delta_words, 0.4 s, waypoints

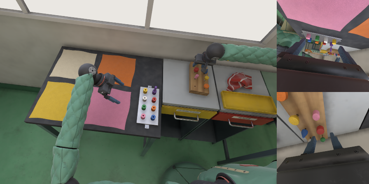R 449 745 661, 4 94 34, -99 0 12, 47. L -49 746 434, 70 70 -9, 13 0 99, 110. Base. Camera 1709, 6 86 51, 100 -7 0

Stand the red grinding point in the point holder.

R right 8 down 51 away 5 tipaway 0 L left 1 B500500500
